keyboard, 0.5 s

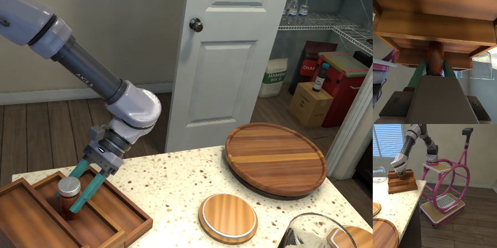R -172 619 513, -52 63 -58, 74 0 -67, 42. Camera 726, 8 59 80, 99 -13 0

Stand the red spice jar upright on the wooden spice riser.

> f3 z22
